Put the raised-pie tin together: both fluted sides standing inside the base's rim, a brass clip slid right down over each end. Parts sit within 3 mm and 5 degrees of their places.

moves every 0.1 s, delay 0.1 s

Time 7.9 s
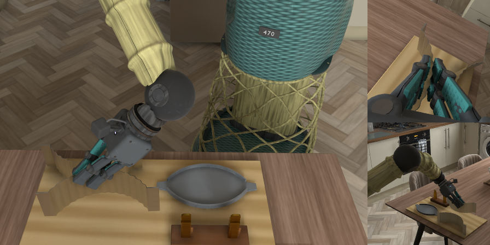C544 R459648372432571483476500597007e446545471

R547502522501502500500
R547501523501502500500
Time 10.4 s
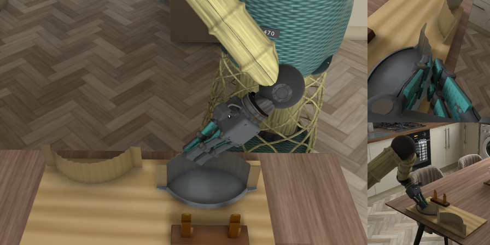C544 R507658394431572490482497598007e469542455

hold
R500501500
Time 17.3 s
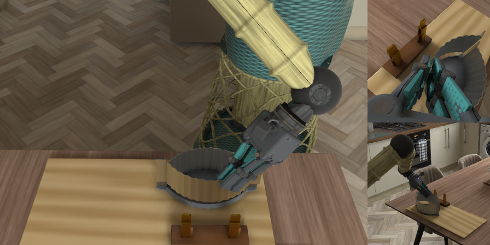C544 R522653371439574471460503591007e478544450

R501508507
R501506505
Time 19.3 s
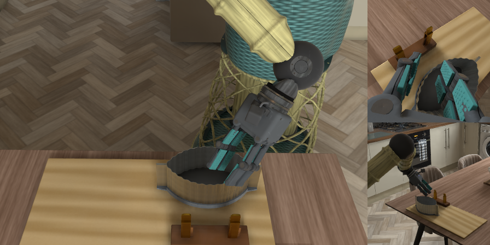C544 R519644370457580458432502573039e462540461

R490499491507468495500
R490500491507468495500
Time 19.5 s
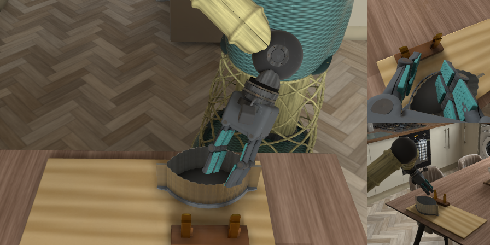C544 R518644368471584454417501555039e452543466

R490499492507469496500
R490500492507468497500
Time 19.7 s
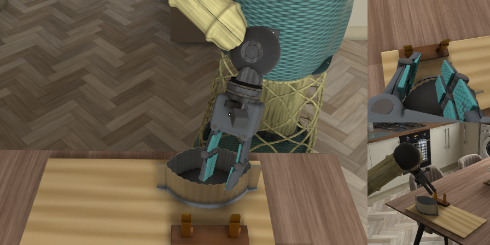C544 R515643367484587453406501534039e444547470

R490500491508468498500
R490500491508469499500
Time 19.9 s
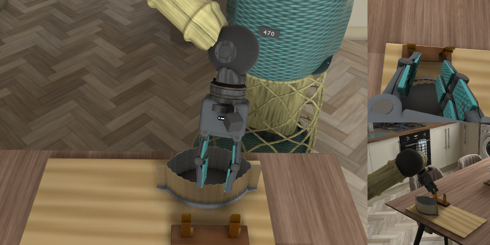C544 R513643365497590456401501511039e437553473

R490500492508469501500
R490500492508469502500
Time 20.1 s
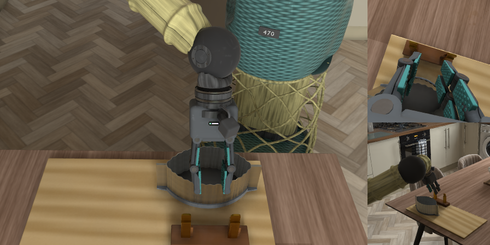C544 R511643363506592462401501487039e433558474

R490500492508469502500e488529493
R490500492508469503500
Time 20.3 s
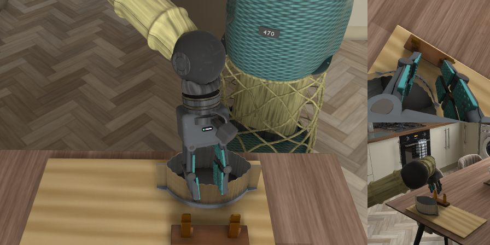C544 R509643361512595470407501465039e430564472

R489501492507468504500
R490500492506468506500
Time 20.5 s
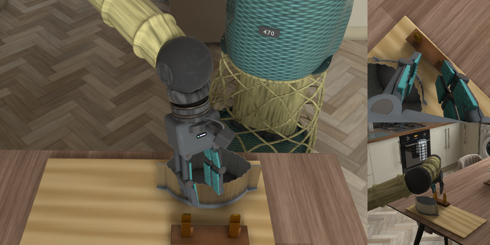C544 R506643359516597479418501443039e430569470

R490499493506469507500
R490499493505469507500
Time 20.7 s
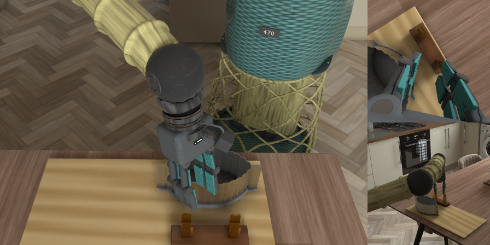C544 R504643358515598487434501425039e432571466

R490500492504469507500
R489500492504469508500
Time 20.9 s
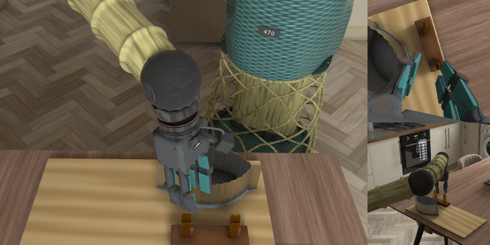C544 R501643356513599494454500411039e434573463

R489502492503470509500
R490504492501471509500
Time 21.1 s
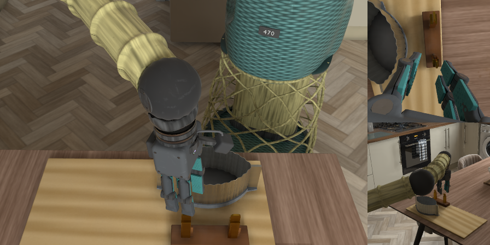C544 R499643354508600499475501403039e437574460

R492509493500477507500
R495513496500485505500
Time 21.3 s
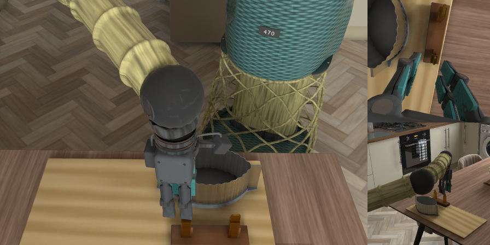C544 R497645353503600500494500400039e438575458

R498510498500493503500
hold
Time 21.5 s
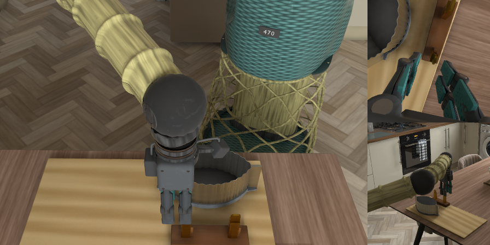C544 R496648352500600500500500400039e439576457

R500500500
hold
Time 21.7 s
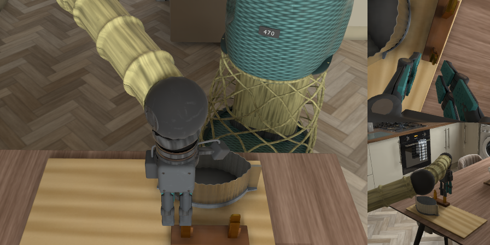C544 R496648352500600500500500400039e439576457

hold
hold
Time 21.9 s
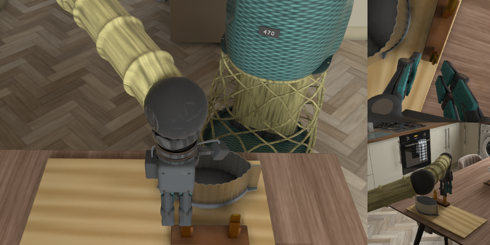C544 R496648352500600500500500400039e439576457

R500500498501500500500
R500501495
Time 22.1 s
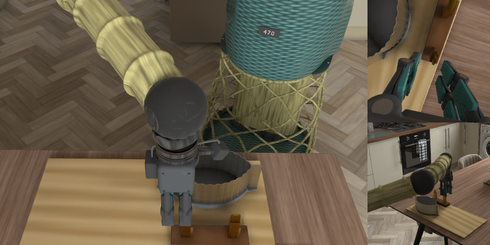C544 R496648352500600501500501400039e439576457

R501507496501500500500
R501511499
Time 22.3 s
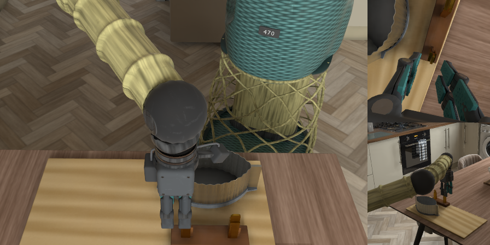C544 R496649351500600501500501400039e440577456

R500508500
hold
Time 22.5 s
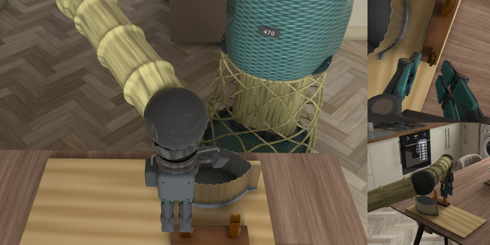C544 R496651351500600502500502400039e440578455

hold
R501499500500500500461
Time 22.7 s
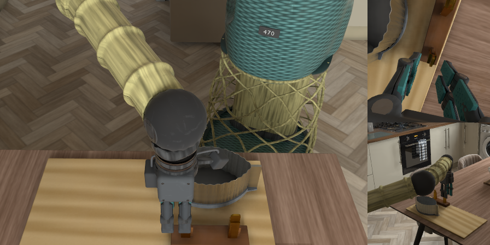C544 R496651351500600501500501400039e440578455

hold
hold
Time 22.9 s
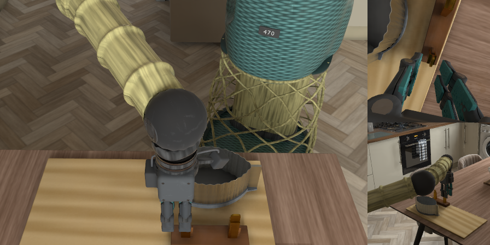C544 R496651351500600502500502400013e440578455

R500500500
hold
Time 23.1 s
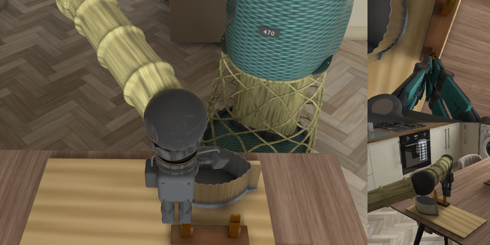C544 R496651351500600502500502400003e440578455

hold
R500491500
R500475500
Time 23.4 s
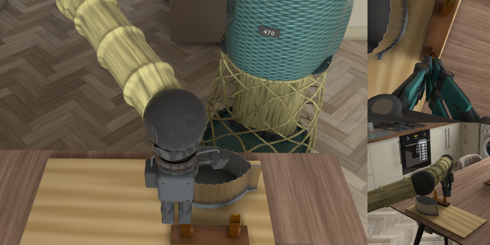C544 R496650351500600502500502400003e440577455

R500466503
R499467506
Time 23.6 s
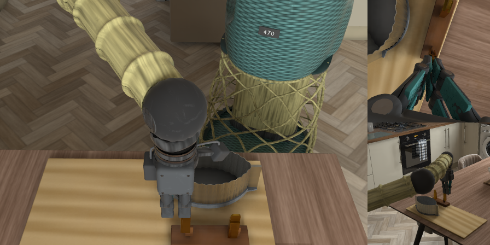C544 R496642351500600501500501400003e440574457

R494474515
R487480528500500500500
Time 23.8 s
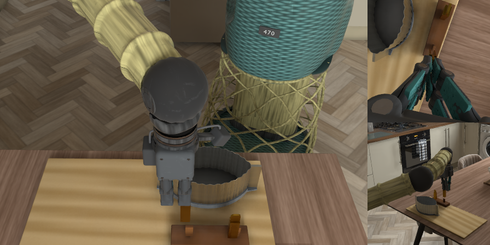C544 R495637354500600501500501400003e439571460

R483487538
R482493541
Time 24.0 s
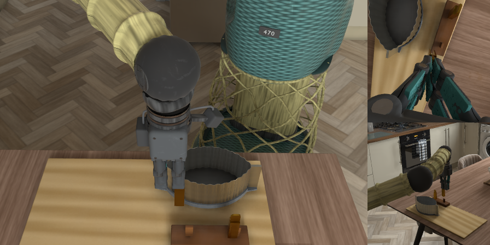C544 R491633362500600500500500400003e433568467

R482499541500501500500
R482500541
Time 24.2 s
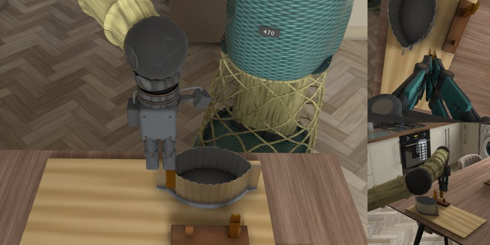C544 R487633371500600500499500400003e427568475

R484500537
R488501528
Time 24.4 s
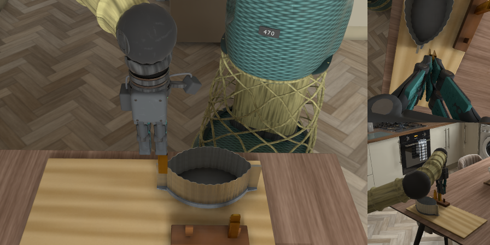C544 R483633380500600499499499400003e421567482

R493501517
R497500507500500500500
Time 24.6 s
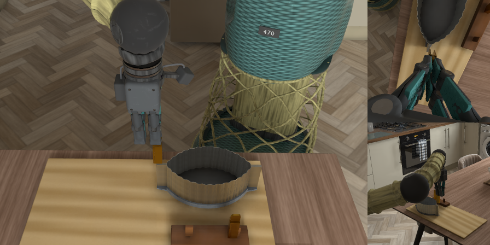C544 R482633384500600500499500400003e419568486

hold
hold
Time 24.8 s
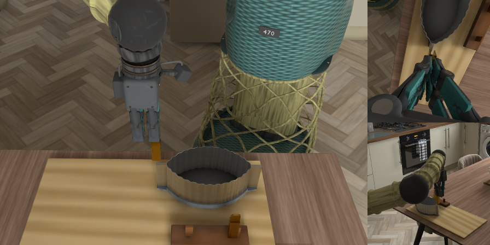C544 R481633384500600500499500400003e418568487

hold
R500507499501500500500
R501513499502501500500e501508493
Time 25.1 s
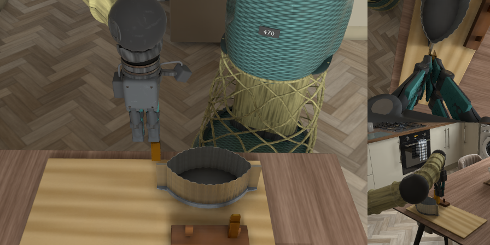C544 R481633384500600500499500400003e419568486

R501514499
R500511499
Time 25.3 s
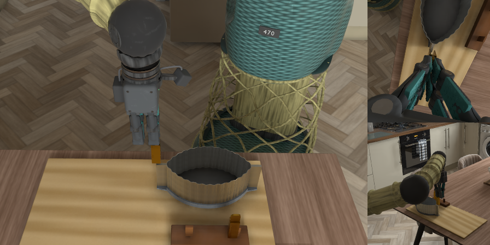C544 R481637384500600502498502400003e418570485

R500509500
R501510501
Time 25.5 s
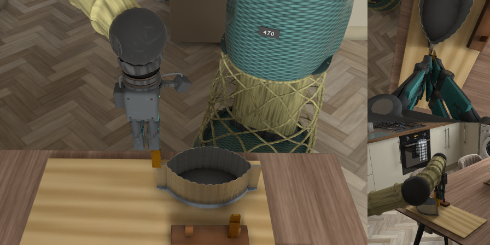C544 R481639384500600501498501400003e418571485

R500508500
R500502500
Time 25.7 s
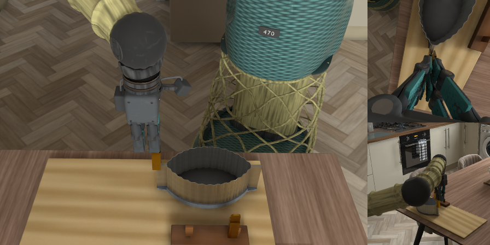C544 R481642384500600502498502400003e418572484

hold
hold
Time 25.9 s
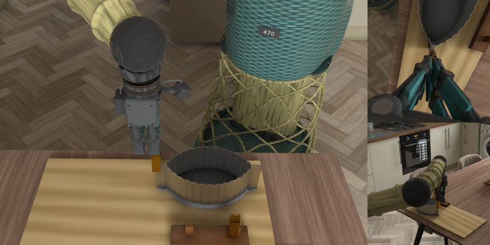C544 R481642384500600501498501400003e418572484

R502507500500499501500
R504515499
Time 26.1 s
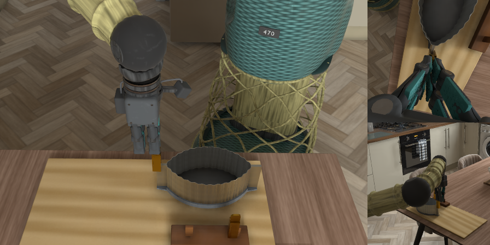C544 R481642384500600501498501400003e418572484

R505517499
R504515500
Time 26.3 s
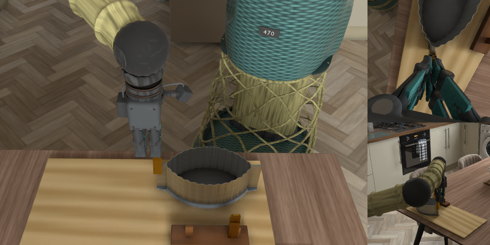C544 R482646383499600502499502400003e418573483

R502512501
R502510500
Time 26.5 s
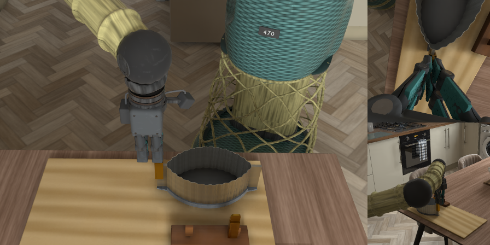C544 R483649384499600501499501400003e418574482

R501506500
hold
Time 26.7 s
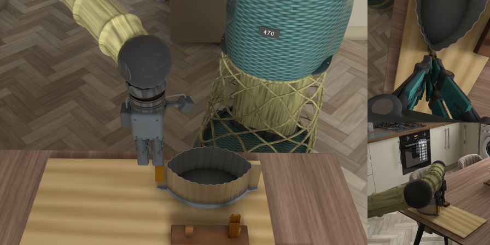C544 R483650384499600501499501400003e418574482

hold
R501503500501500501533
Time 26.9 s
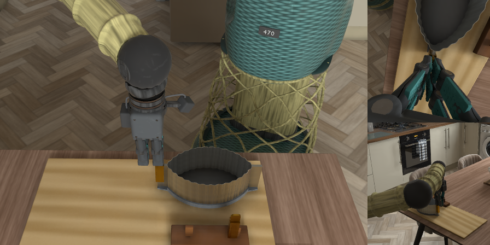C544 R483650384500600501499501400003e418575482

hold
hold
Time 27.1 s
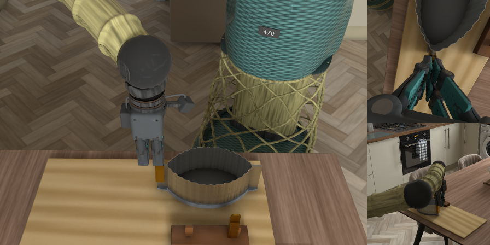C544 R483651384499600502499502400011e418575482

hold
hold
